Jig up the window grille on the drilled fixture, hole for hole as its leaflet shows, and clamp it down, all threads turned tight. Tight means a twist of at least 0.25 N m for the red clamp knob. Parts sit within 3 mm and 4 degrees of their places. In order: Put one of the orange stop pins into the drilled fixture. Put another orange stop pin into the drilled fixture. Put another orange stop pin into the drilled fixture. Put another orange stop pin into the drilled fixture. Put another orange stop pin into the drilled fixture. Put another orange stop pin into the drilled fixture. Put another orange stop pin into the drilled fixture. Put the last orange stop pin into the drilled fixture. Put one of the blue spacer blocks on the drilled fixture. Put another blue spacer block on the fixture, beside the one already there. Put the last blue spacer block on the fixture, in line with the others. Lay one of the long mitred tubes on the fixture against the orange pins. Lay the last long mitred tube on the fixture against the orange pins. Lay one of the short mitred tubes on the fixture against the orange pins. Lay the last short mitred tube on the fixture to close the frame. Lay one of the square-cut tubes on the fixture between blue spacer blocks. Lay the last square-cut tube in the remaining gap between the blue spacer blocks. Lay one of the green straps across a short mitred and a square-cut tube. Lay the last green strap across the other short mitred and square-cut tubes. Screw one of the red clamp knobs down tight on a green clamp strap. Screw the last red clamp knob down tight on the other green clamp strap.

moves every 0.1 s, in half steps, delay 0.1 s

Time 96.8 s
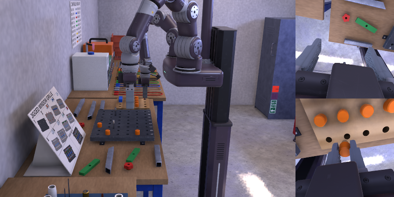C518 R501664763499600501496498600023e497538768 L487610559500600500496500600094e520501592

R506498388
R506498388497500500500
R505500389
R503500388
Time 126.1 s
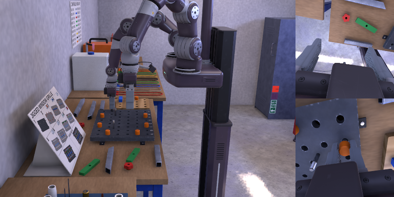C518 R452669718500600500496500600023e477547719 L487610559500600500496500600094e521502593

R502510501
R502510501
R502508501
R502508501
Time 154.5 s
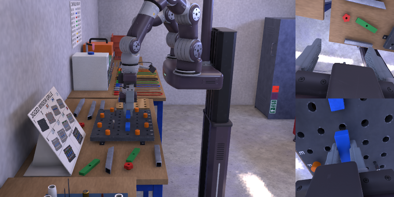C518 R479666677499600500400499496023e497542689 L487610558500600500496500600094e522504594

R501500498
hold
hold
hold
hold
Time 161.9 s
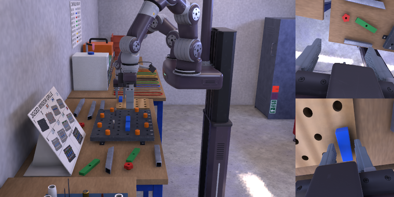C518 R459673784500600500400500496040e492559761 L487610559500600500496500600094e522504594

R503514500
R501506498e505514496 Le500498500
R500500500
hold
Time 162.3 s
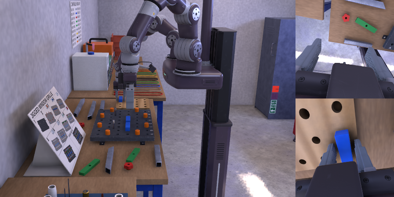C518 R459676784500600500400500496040e492562760 L487610559500600500496500600094e522504594

hold
R503498500500500500460
hold
hold
hold
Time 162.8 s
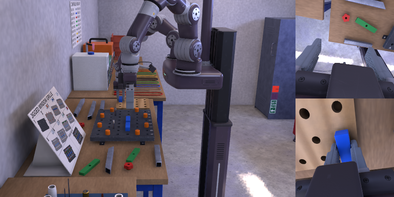C518 R459676784500600501400500496023e492562760 L487610559500600500496500600094e522504594

R501492498
R501478498
R504458488
R507438470
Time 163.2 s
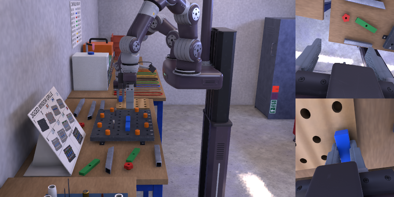C518 R459674784500600501400500496023e492561760 L487610559500600500496500600094e522504594

R515442439
R519464414
R522486397
R522494392
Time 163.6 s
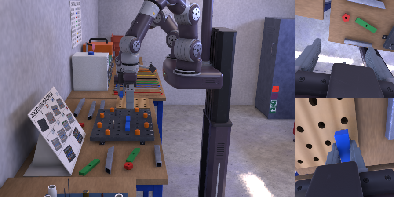C518 R462664770499600501400499496023e493546750 L487610559500600500496500600094e522504594

R522498392
R524498393
R525498392
R525498392
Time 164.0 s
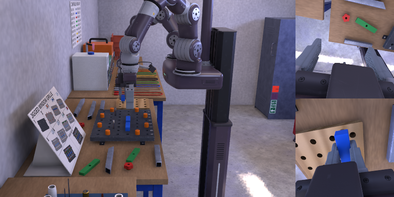C518 R466664750499600501400500496023e492543740 L487610559500600500496500600094e522504594

R524498393
R522498392
R524500393
R523500395
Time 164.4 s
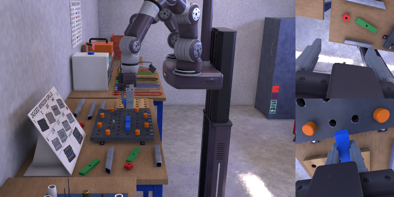C518 R472664727499600501400499496023e491540725 L487610559500600500496500600094e522504594

R522500402
R520500413
R516504435
R510510460
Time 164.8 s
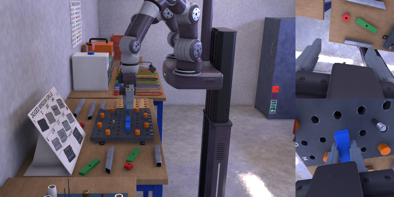C518 R476665707499600501400499496023e492539710 L487610559500600500496500600094e522504594

R504510481
R502504494
hold
hold
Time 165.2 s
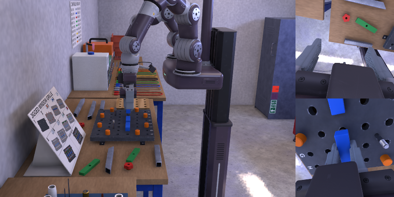C518 R477667701500600500400500496023e492541705 L487610559500600500496500600094e522504594

hold
hold
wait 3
R500500503
R500504503
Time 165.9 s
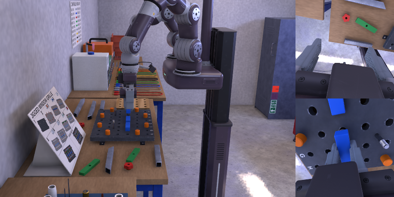C518 R478667701500600500400500496023e492541705 L487610559500600500496500600094e522504594

R502506501
R502508501
R502508501
R502510501
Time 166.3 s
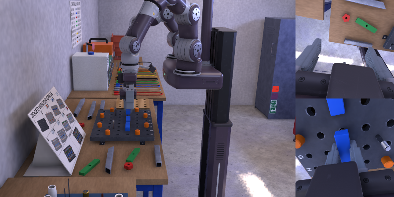C518 R477669701500600500400500496023e492543705 L487610559500600500496500600094e522504594

R502510501
R502508501
R502508501
R502508501
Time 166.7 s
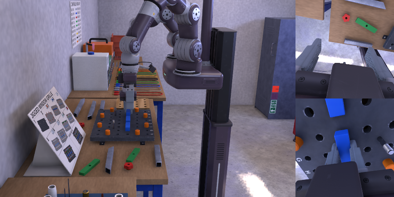C518 R477671701500600500400500496023e491545705 L487610559500600500496500600094e522504594

R500508503
R502508501
R502506501
hold
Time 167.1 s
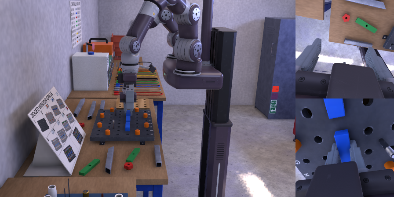C518 R477673701500600500400500496023e490547705 L487610559500600500496500600094e522504594

hold
R502498501
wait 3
R502498501500500500511
hold
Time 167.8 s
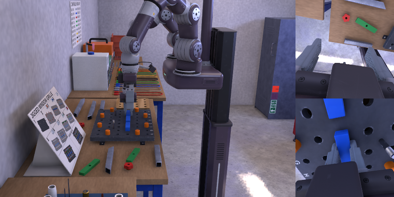C518 R477673701500600500400500496023e490547705 L487610559500600500496500600094e522504594

hold
hold
R502494501500500500509
R500480503499502502500
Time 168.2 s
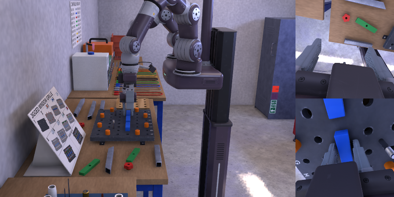C518 R477673701500600500400500496044e490547705 L487610559500600500496500600094e522504594

R493462502499514502500
R481442506500534500500
R467438508500554500500
R458454509500566500500
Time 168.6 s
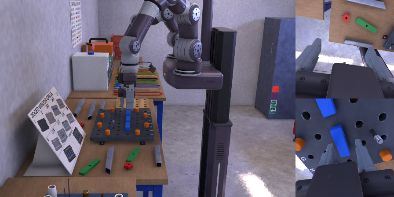C518 R473662701499600500402499519043e492538707 L487610559500600500496500600094e522504594

R456474510501570498500
R453486510501574498500
R453494510500574500500
R457498508500572500500
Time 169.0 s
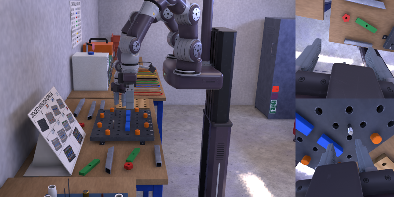C518 R464659703500600500421500562043e490536708 L487610559500600500496500600094e522504594

R456498510502572501500
R456498510500572503500
R456498510500572503500
R456498510500572500500
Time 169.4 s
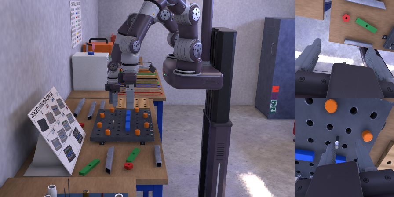C518 R454658704499600501464499593043e487539709 L487610559500600500496500600094e522504594

R456498510499572502500
R457498508499570502500
R457498508499570502500
R456498510502572501500
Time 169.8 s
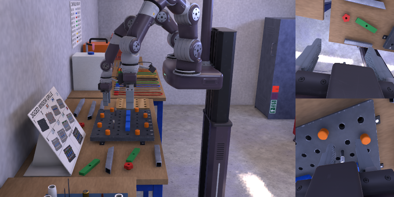C518 R443658706500600500523500597043e482543711 L487610559500600500496500600094e522504594

R456498510502572501500
R454498508499572502500
R454498508499572502500
R456498510499572502500
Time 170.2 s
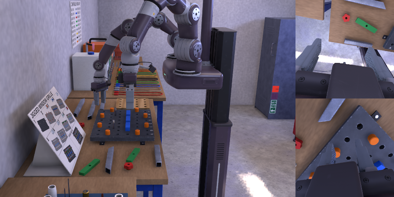C518 R434658707500600500565500576043e479547712 L487610559500600500496500600094e522504594

R456500510499572502500
R457506508500572503500
R458516506500568503500
R465532507499558502500
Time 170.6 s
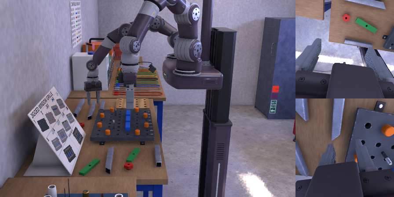C518 R425659708500600500595500532043e475553713 L487610559500600500496500600094e522504594

R474540505499544502500
R486536505499524502500
R498524503
R503510502
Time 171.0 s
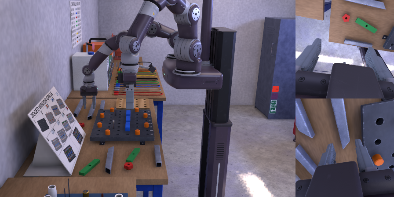C518 R419667709500600500600500505043e472564714 L487610559500600500496500600094e522504594

R502502501502500501500
hold
hold
R502498514
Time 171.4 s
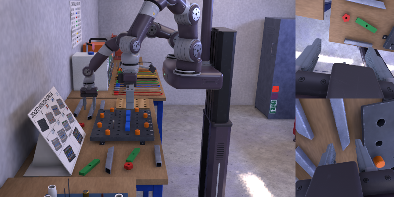C518 R419668709499600500600501505043e472565714 L487610559500600500496500600094e522504594

R501498533
R500498557
R498498580
R496500594
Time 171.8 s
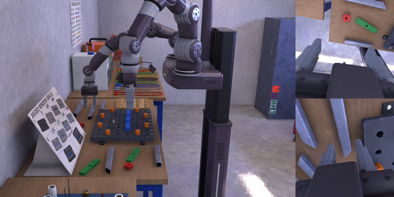C518 R419668718499600500600501505043e472565718 L487610559500600500496500600094e522504594

R498504598
R500518587
R499528569
R499534542
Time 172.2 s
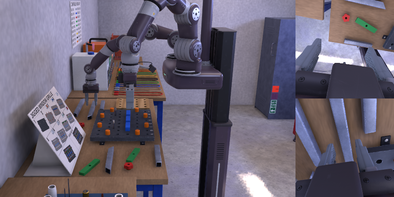C518 R418670737500600500600500505043e472569729 L487610559500600500496500600094e522504594

R501534518
R502532504
R502528501
R503522500
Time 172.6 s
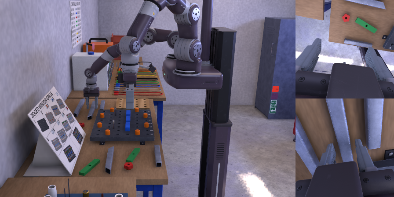C518 R417678741500600500600500505043e473579732 L487610559500600500496500600094e522504594

R503518500
R502510501
hold
hold
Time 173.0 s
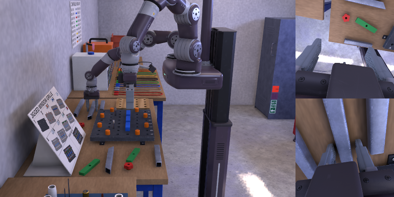C518 R417681741500600500600500505043e473584732 L487610559500600500496500600094e522504594

R503498500499500502460
R503498500499500502460
R503498500500500500474
hold
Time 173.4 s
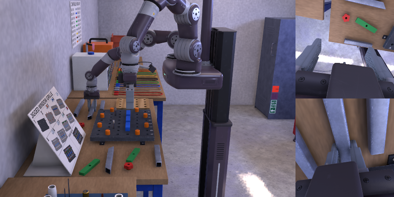C518 R417681741499600500600501505024e473583732 L487610559500600500496500600094e522504594

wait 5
R501496498
hold
hold
hold
R503480500
R504460498500496500500
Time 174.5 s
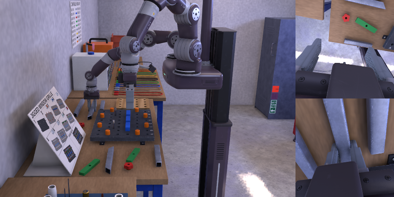C518 R417681741499600500600501505025e473583732 L487610559500600500496500600094e522504594

R513428489500484500500
R529406477500470500500
R547406463500452500500
R561426451498436499500
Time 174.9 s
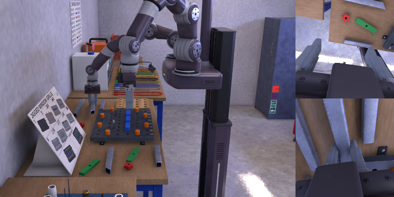C518 R420669739498600500598501518025e473566731 L487610559500600500496500600094e522504594

R568448445498428499500
R569464444500426497500
R569476447500428497500
R568482445498426499500
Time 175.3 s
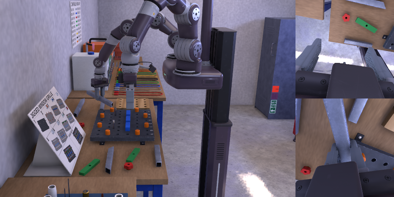C518 R435658726498600500573501569025e480544723 L487610559500600500496500600094e522504594

R570488445498426499500
R570492445500426497500
R570494445500426497500
R569494444498426499500
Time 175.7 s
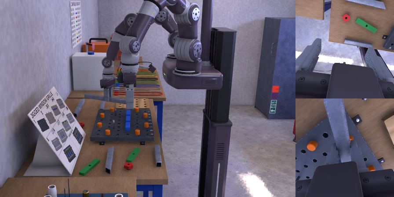C518 R450656715499600499525501597025e485538716 L487610559500600500496500600094e522504594

R568496445500426500500
R569496447500426500500
R569496447498426499500
R569496447500426497500
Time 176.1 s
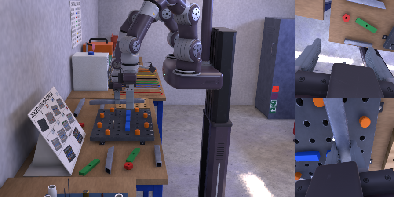C518 R462656705498600499476500597025e489534710 L487610559500600500496500600094e522504594

R568496448501426498500
R569496447500426500500
R569496447500426500500
R569496447500426500500
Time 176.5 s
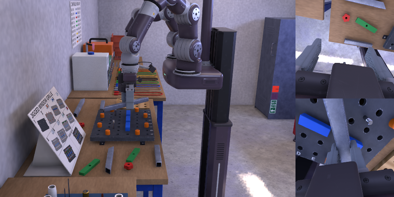C518 R479656692499600499424499565025e497532698 L487610559500600500496500600094e522504594

R568500448500426497500
R568506448501426498500
R559520454500436500500e536522457 Le500498500
R547532463500448500500e535536469 Le498498499
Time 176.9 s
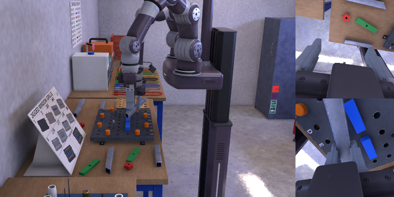C518 R491658682499600500402499522025e502532690 L487610559500600500496500600094e522504594

R531532478500468500500e521538481 Le498498499
R516524492498486499500e509528492 Le498496499
R507512500e501516498 Le498496499
Re498504499
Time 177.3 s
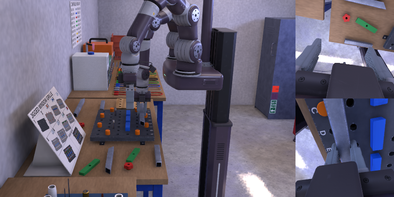C518 R498665677500600500400500496025e507539685 L487610559500600500496500600094e521503594

hold
hold
R502496501
R500500503
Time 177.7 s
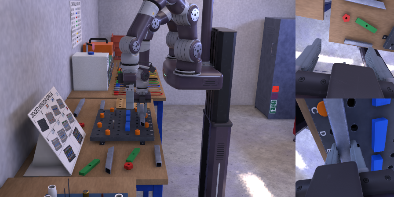C518 R498665677500600500400500496025e507539685 L487610558500600500496500600094e521503594

R500504503
R502506501
R502506501
R502504501
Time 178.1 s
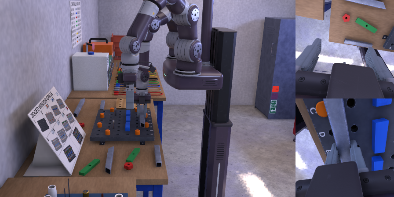C518 R498667677500600500400500496025e507541685 L487610559500600500496500600094e521503594

R502504501
R502506501
R500506503
R500506503
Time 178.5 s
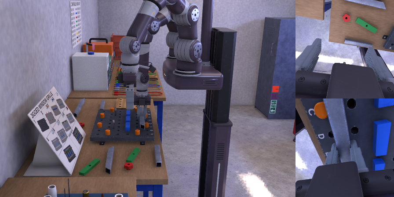C518 R498670676500600500400500496025e506544685 L487610558500600500496500600094e521503594

R502506501
R503506502
R503506502
R503506502
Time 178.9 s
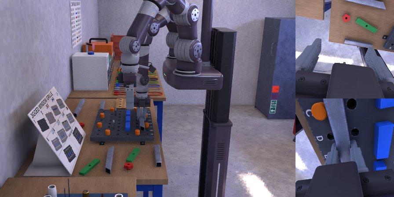C518 R498672676500600500400500496025e506546684 L487610558500600500496500600094e521503594

R503504502
R502500501
hold
hold
